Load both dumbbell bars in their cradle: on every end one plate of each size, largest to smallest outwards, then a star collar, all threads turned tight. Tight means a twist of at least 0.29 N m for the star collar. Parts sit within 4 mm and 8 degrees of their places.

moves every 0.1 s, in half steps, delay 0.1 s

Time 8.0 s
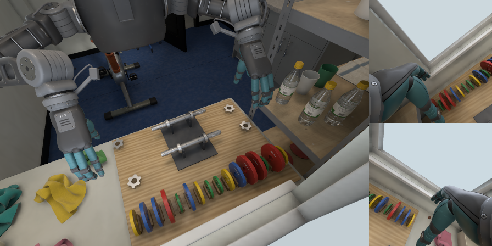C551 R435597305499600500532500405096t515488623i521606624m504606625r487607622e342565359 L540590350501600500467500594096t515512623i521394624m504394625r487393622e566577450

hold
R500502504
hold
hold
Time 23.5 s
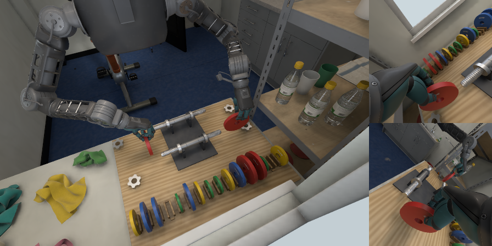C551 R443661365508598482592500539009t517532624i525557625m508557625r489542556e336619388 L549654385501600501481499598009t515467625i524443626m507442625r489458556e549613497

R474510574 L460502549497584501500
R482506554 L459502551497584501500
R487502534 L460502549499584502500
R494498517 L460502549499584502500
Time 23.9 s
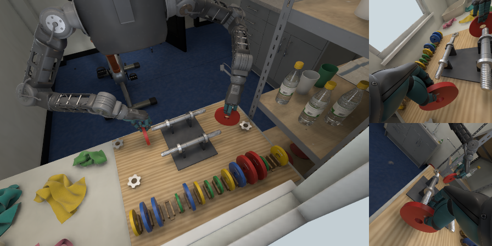C551 R438664380507598484592500539009t517532624i525557625m508557625r489542556e328618395 L540657397501600500540500592009t515467625i524443626m507442625r489458556e556596506

R498496508 L461504547499582502500
L462506548499578502500
L463506547501570503500
L463506547501550503500
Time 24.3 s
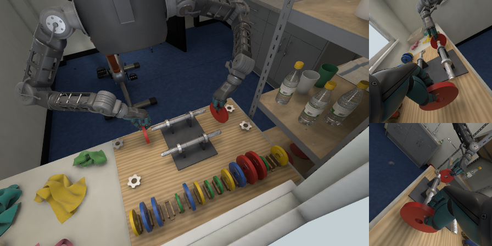C551 R437665382507598484592500540009t517532624i525557625m508557625r489542556e326617397 L531660407501600499583500556009t515467625i524443626m507442625r489458556e560590505

L464506545502528501500
R501492498 L469506540
L477502529500502500500
L487498516
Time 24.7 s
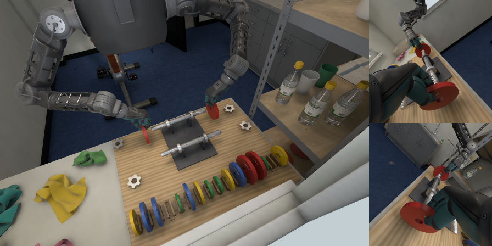C551 R437665382507598484592500540009t517532624i525557625m508557625r489542556e326618397 L524662415500600500592500540009t515467625i524443626m507442625r489458556e559589506

L497494505
L500492500
L501492498
hold
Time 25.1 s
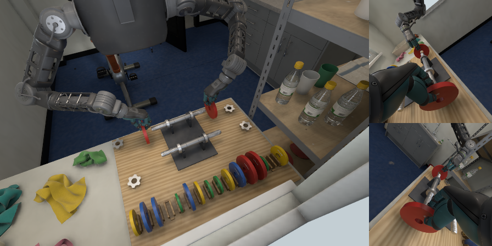C551 R437665382507598484592500540009t517532624i525557625m508557625r489542556e326617396 L522663418500600500592500540009t515467625i524443626m507442625r489458556e558590509

hold
hold
hold
R506490501502500496500 L496492494499500502500
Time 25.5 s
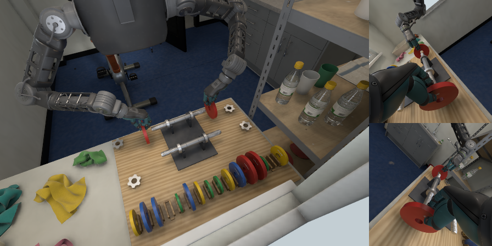C551 R437665382507598484592500540009t517532624i525557625m508557625r489542556e326617396 L522663418500600500592500540009t515467625i524443626m507442625r489458556e558590509

R513488502503500495500 L491490491498500504500i497515494r500499500
R528486507504500493500 L479488485498500504500
R537486512504500493500 L470488480498500504500
R533488510 L475490483498500504500
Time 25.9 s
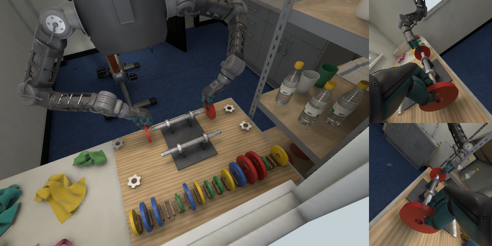C551 R440664383510598486592497539009t516532624i525556625m508557625r489542556e327618397 L520663416498600499592502540009t515466625i523442626m507442625r489457556e558590508

R518492504 L487494489
R508496502 L494496495
R505498503 L496498496
R506498501 L496498496
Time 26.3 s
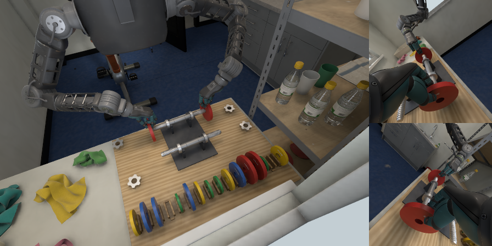C551 R444664384512598487592494539009t516532624i525556625m508557625r489542556e331621397 L516663414497600499592504540009t515466625i523442626m507442625r489457556e559592506

R508498502 L496498496
R512496504i496487494m497485491r500501499 L490496493
R517496506 L486496493
hold
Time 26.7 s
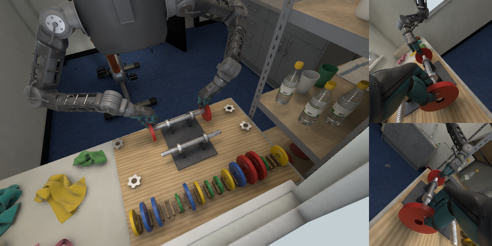C551 R446664385512598486592495539009t516531624i524555625m509556625r489543556e332622397 L514663413496600498592504540009t515466625i523442626m507442625r489457556e559593505

R508496502 L497496496
hold
hold
R496496498509500478500 L504496502491500522500
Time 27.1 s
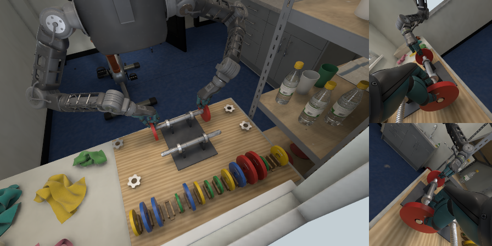C551 R447664386512598487592494539009t516532624i523556625m509556625r489543555e334623397 L513663413497600499592504540009t515466625i523442626m507442625r489457556e559594504

R495496497516500459500t502527489i498488495m496486492 L505496503485500539500t503471488i498514494m498512494
R509496504514500467500t502526490 L487496494486500533500t503472488
R536498513i499489496m498488494 L462496483t503473489i498513495m499511495
R561498521t504525491m503491496 L446496473
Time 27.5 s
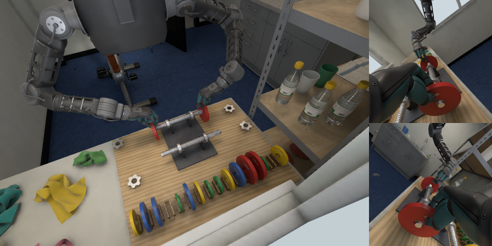C551 R449664386530595495589474538009t515531624i523556625m502556625r489543555e328620400 L511663412478597491589524538009t514466624i524442626m505441626r489457556e554598508

R565506526t503519494i499492497m502493497 L442504473t503480493i498510497m500509496
R557506524t500506499i498497499m500497499 L443504476t501493498i499503499m500503498
R544504520t499498500i499500500m497499499 L450502479t499501500i500499500m499499500
R527504513t499496500i499502500m498501499 L470502489t499504500i500498500m499497500
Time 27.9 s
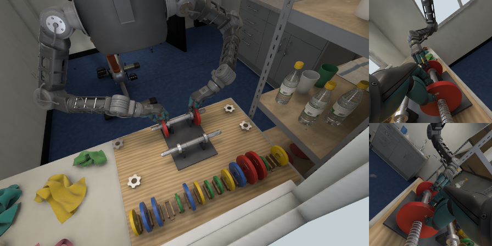C551 R461664391531595495588474538011t515531624i524557626m504558626r489543555e338627400 L500663407478597491589524538011t515466624i524441626m505440626r489457556e553603503

Rt500496500i500505500m498504499 Lt499504500i500495500m499495500
Rt501496500i500511500m500510500r500498504 L496502500t501505499i500490499m501492499r500502504
R497498501t502498499m502509500r501497506 L497498501i500492499r500501505
R495476502r500498507 L501478503r500501505
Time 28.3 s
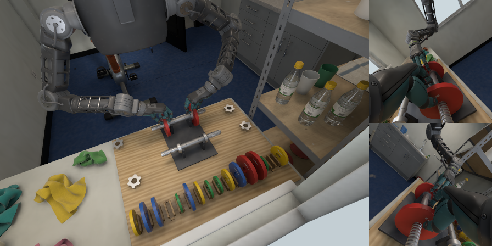C551 R463665392531595495588474538026t514523625i524564625m502564625r490542558e341629400 L497663406478597491589524538027t514476625i524434626m505434625r490458558e553606502

R491454500t501500500m503502500r500499506 L505456503t501500499i500499500m501499500r500501505
R491448491497500501500t500502500m502501500r500500504 L513450497t501498500r501501505
R492454476497502501500t500505500i500499500m502499500r500500503 L518456487499500497500t500499500i499500500
R492458445496502504500t500506499i500497499m501498499r500500501 L532458462496498494500t500495499i499502499m500502499r500500501
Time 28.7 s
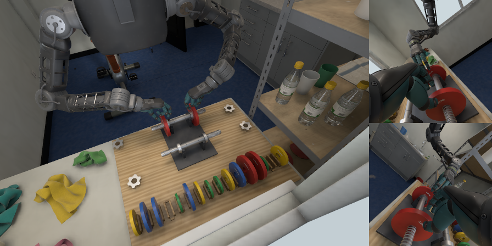C551 R462656391531595494589474539029t515523624i524568625m506568625r490540565e340628399 L499656406478597491589524538029t515476624i524431625m506432625r490459565e555602502

R492460413493500505500t500503500i500499500m500499500r500500501e513482457 L547458438494498490500t500501500i500501500m501500500r500500501
R494462383490500506500t500504499i500497499m500498499r500500499 L561460414491498487500t500497500i500502500m500502500r500501500
R495470372490500506500t500498500i500501500m500501500r500500501 L568466404489498486500t501493499i500503499m500503499r500500498
R496488366489502508500t500503500i500498500m500498500r500500499 L572480397489498486500t501489498i499505499m500505499r500500497
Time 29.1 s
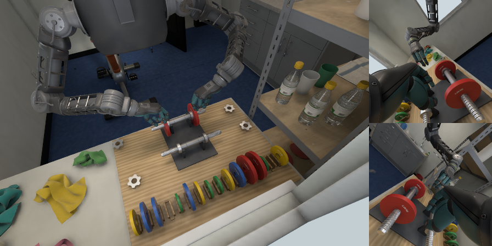C551 R460649372527596489590479539022t516529623i524565625m506566625r490540566e342624390 L509647393486598486590519538025t515474624i524433625m506433625r490460566e558602495

R497506367489502508500t500508498i499496499m500496499r500500497 L571496394490498484500t500502501i500498501m500498501r500500501
R501522369489500508500t501511498i499495499m500495499 L569510394490498484500
R501530369487500507500t499496501i500503501m500502501r500500501 L569518394490498484500
R502530367487502507500t499492502r500500503 L571520394490498484500i500499500m500499500
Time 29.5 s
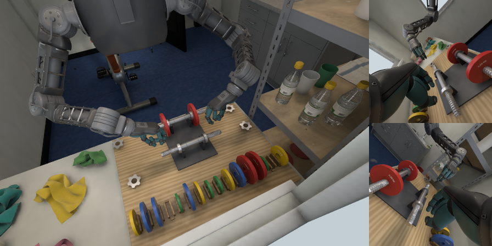C551 R460651345522596481591487540011t516536622i523561624m506562624r490540563e348619380 L524647371496598479592512538025t515472624i523432626m506433626r490460566e558608478

R501526369487502507500 L571518394490498484500
R500522366489502508500 L572518393488498483500
R499524368489502508500 L571518394488498483500
R498524369490502506500 L567518402490498484500
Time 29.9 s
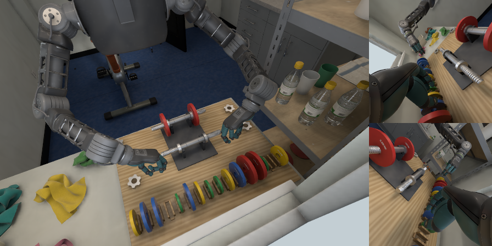C551 R460656317516595474592495540024t515527624i523566626m506566625r490540566e359615372 L540651349507596473592505539026t515474625i523432626m506432625r490460566e555612459

R500522379491500504500 L562518412493498487500
R499516403492500503500 L547516432
R499512430 L532512453
R498508463 L518508478
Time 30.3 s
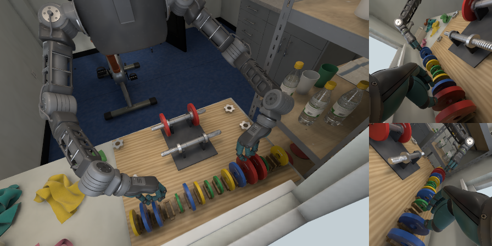C551 R460660294514594469592500540024t515527624i523567626m506566625r490540566e374609365 L551654333513594469592500539026t515474625i523432626m506432625r490460566e550610442

L509506491
L504502497
hold
hold
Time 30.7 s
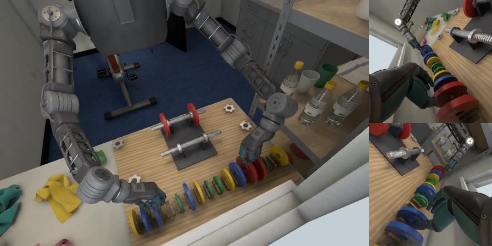C551 R459661291514594469592500540024t515527624i523567626m506566625r490540566e378606363 L553655330513594469592500540026t515474625i523432626m506432625r490460566e549609438

L501512498
L500528496
L497542496
L497548496t500494500i500506500m500505500
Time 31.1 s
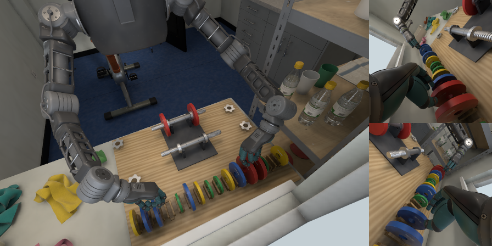C551 R459661291514594468592500540024t515527624i523567626m506566625r490540566e378606363 L553658330513594469592500540026t515474625i523432626m506432625r490460566e548610437

L500544500
L500532500t500494500i500506500m500505500
L498516499t500495500i500506500m500505500
Lt500495500i500506500m500505500
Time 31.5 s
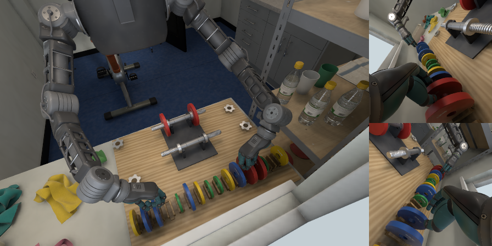C551 R459661291513594468592500540024t515527624i523567626m506566625r490540566e378606363 L553666330513594469592500540014t515467625i524438626m506438626r490460566e546611436

Lt499500500i500501500m500506500
Lt501489496i499506497m500505497r500500499
L502502501t502477491i498511495m499509495r500500497
Lt503469486i497515494m499512493
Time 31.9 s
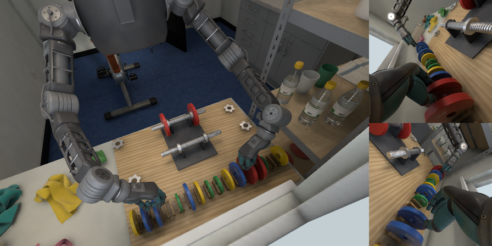C551 R459661291513594468592500540024t515527624i523567626m506566625r490540566e378606363 L553666330513594469592500540011t515467625i524441626m506441626r490460566e545612436

Lr500500497
R500500500 L500496500m499513493r500500497
L500494500r500500497
L500488500t504472488r500500497
L501478498
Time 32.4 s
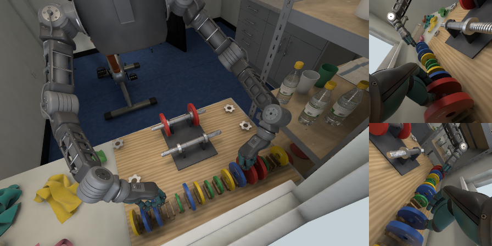C551 R459661291514594468592500540024t515527624i523567626m506566625r490540566e378606363 L553666330513594469592500540009t515464624i523440625m505440625r490460561e545612436

L502466496i498516494r500499497
L503450495
L503442495
L501432498r500499499
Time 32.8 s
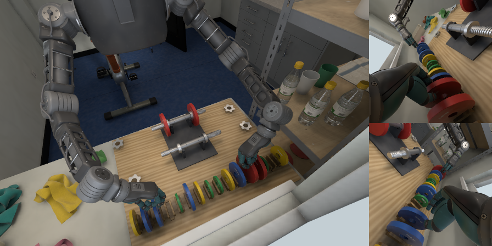C551 R459661291513594468592500540024t515527624i523567626m506566625r490540566e378606363 L553662330513594469592500540009t516465624i523440626m505440625r490459557e547611436

L497426501
L493418501
L486418502t501472487r500499499
L478422504
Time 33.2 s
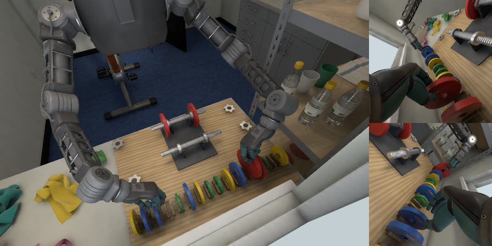C551 R459661291514594468592500540024t515527624i523567626m506566625r490540566e378606363 L552649330514594469592500540009t517465624i523440626m505441625r490458556e550608438

L468434506
L455450509
L445462511
L430476510e501508512
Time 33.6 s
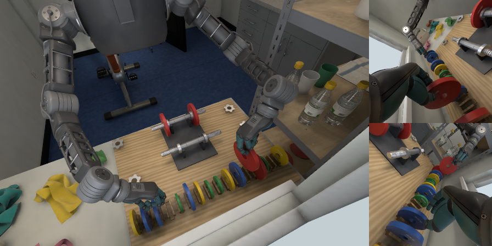C551 R459661291514594468592500540024t515527624i523567626m506566625r490540566e378606363 L545637331514594469592500540009t516465624i523440626m505441625r490457556e552607439

L419488506e496512507
L403500503e487518500
L392508497t500472487m500512494e477522493
L383514493
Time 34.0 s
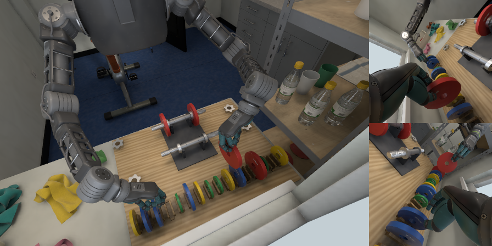C551 R459661291514594469592500540024t515527624i523567626m506566625r490540566e378607363 L532635333514594469592500540009t516465624i523440626m505441625r490457556e550610441

L381518487
L382522486
L382522486
L381524487
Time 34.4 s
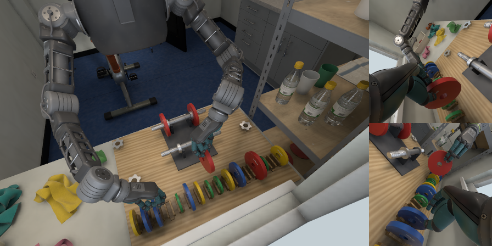C551 R459661291513594468592500540024t515527624i523567626m506566625r490540566e378606363 L505641331514594469592500540009t516464624i523440626m505441625r490457556e543615436

L382524490
L385524494
L393522500
L406520509t499473488
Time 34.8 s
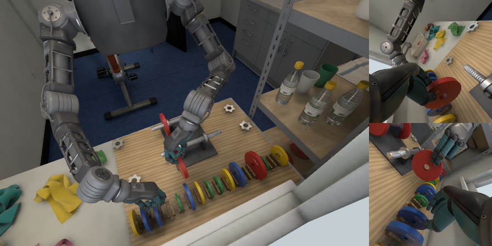C551 R459661291513594468592500540024t515527624i523567626m506566625r490540566e378606363 L481648329514594469592500540009t516464624i523440626m505441625r490457556e532619430

L420520516
L434524530
L442528540
L453532553
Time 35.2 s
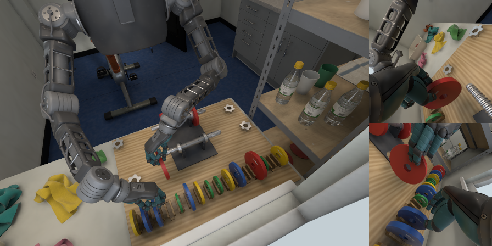C551 R459661291513594468592500540024t515527624i523567626m506566625r490540566e378606363 L464654332514594469592500540009t515464624i523440626m505441625r490457556e525624430

L463532555
L474526547
L483516534
L493504519
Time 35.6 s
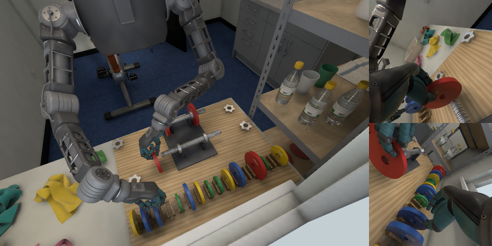C551 R459661291514594469592500540024t515527624i523567626m506566625r490540566e378606363 L456662342514594469592500540009t515465624i523440626m505440625r490457556e523628437

L498498508
L499494502
hold
hold
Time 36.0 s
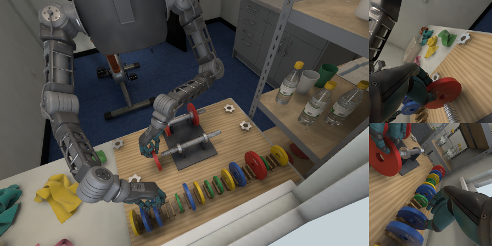C551 R459661291514594468592500540024t515527624i523567626m506566625r490540566e378607363 L455663345514594469592500540009t515465624i523440626m505440625r490457556e523629439

hold
hold
hold
L499492497
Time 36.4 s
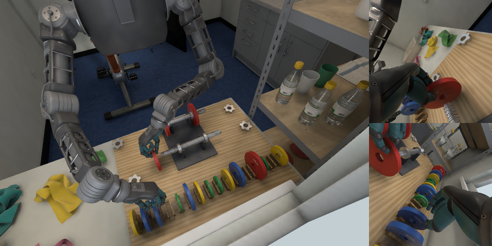C551 R459661291514594468592500540024t515527624i523567626m506566625r490540566e378607363 L455663345514594469592500540009t515465624i523440626m505440625r490457556e523629439

hold
hold
hold
L504488502
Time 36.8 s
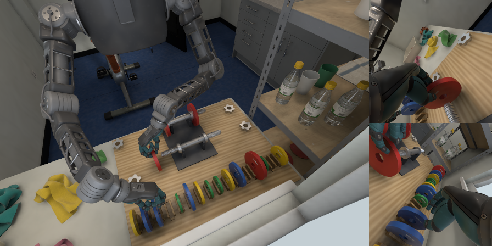C551 R459661291513594468592500540024t515527624i523567626m506566625r490540566e378607363 L455663345514594469592500540009t515465624i523440626m505440625r490457556e523629439

L511486505
L522484509501500498500
L529486510
L523488507
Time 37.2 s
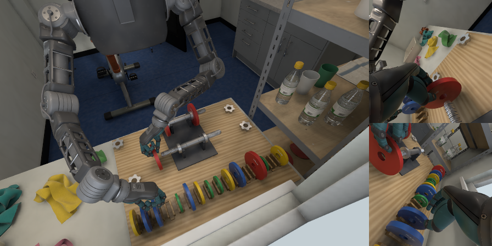C551 R459661291514594468592500540024t515527624i523567626m506566625r490540566e378607363 L457662346514594469592500540009t515464624i523440626m505440625r490457556e525629440

L513494504
L507498504
L507498504t498473488i498517493
L508498502
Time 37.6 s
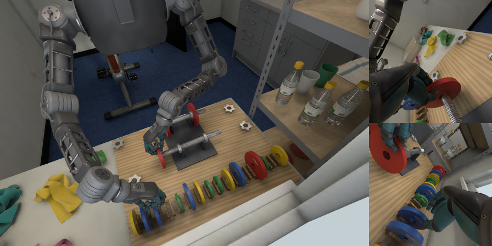C551 R459661291513594468592500540024t515527624i523567626m506566625r490540566e378607363 L460662347514594469592499540009t515465624i523440626m505440625r490457556e527629441

L508496502
L510494503
L513492504
L512492504
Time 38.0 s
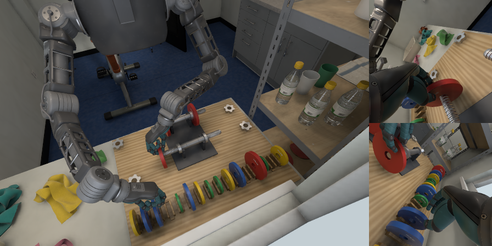C551 R459661291513594468592500540024t515527624i523567626m506566625r490540566e378607363 L462663348514594469592499540009t514465624i525441625m505440625r490457556e528629443

hold
Lt501472488m500513494
hold
L499492497500500496500
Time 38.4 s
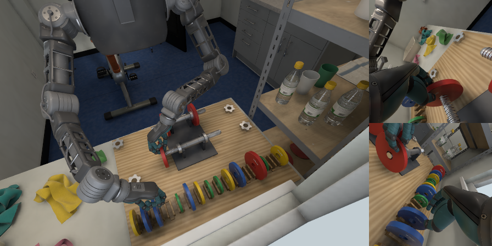C551 R459661291514594468592500540024t515527624i523567626m506566625r490540566e378607363 L463663349514594469592499540009t514465624i525442625m506440625r490457556e529628443

L495494497509500478500t501474489i496514494m500512494
L495496497516500463500t501475489
L512496504513500469500t501476490m499511495
L538496514505500485500m499510496
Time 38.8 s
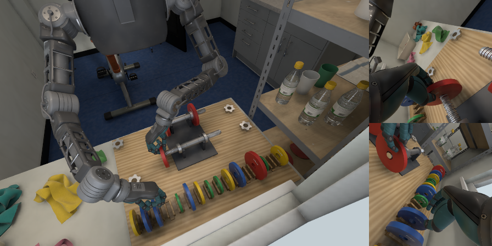C551 R459661291513594468592500540024t515527624i523567626m506566625r490540566e378607363 L463663348526593474591485539009t514465624i524441625m507440625r490457556e527627438

L557496524
L564504525t500482493i498511496m499507497
L557504520t500494498i499504499m500503499
L548502520t500501500i500499500m500499500e529496532
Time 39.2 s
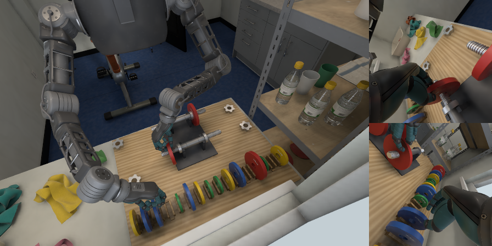C551 R459661291514594468592500540024t515527624i523567626m506566625r490540566e378607363 L472663352532592476590479539010t514465624i523440626m507440625r490457556e532625441

L531502513t500503500i500497500m500497500
L514504507t500505500i500496500m500495500
Lt500510500i500493499m500491499r500502504
L501500503t500507500i500493499m500491500r500501505
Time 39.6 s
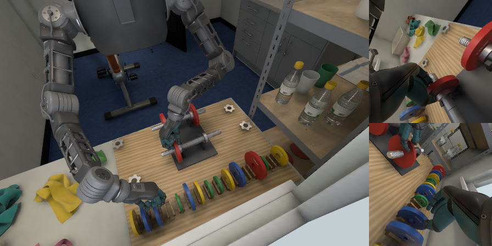C551 R459661291514594468592500540024t515527624i523567626m506566625r490540566e378607363 L478663354532592476590479539016t515468624i524436626m507437625r490457556e536625445

L497478505i500496499m500497500r500501505
L493454505i500501500m500502500r500501506
L502448501r500501505
L521454495499500502500t500499500r500501504
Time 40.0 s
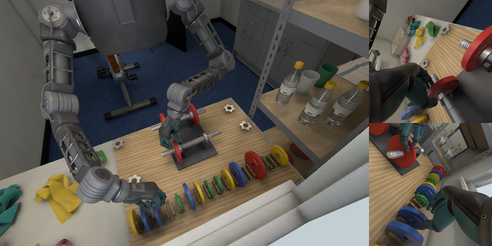C551 R459661291514594468592500540024t515527624i523567626m506566625r490540566e378607363 L478660355532592476590478539031t515475624i524430625m507429625r490459561e537624444

L555458485499500506500t501494499i500500499r500500501
L587456474498500508500t501499500i500499500r500500501
L614456463496500507500i500500501
L628460459496500509500i500501501
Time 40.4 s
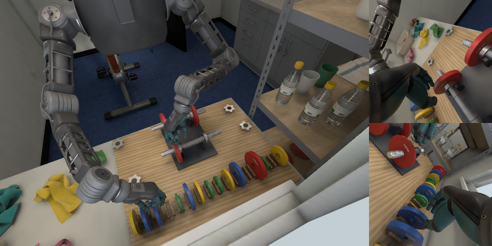C551 R459661291513594468592500540024t515527624i523567626m506566625r490540566e378607363 L485651353530592476590481539025t515472624i524432625m507432625r490460566e542620444

L636474461496500509500t500501500
L638486462496500509500
L639506464496500509500
L638522466496500512500
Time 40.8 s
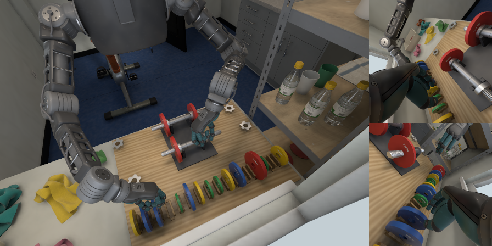C551 R459661291514594468592500540024t515527624i523567626m506566625r490540566e378607363 L514644345524593473591488539027t515474624i524432626m507432625r490460566e551613448

L636536470497500510500
L633540471496500509500
L628536472495498506500
L618530474496498507500
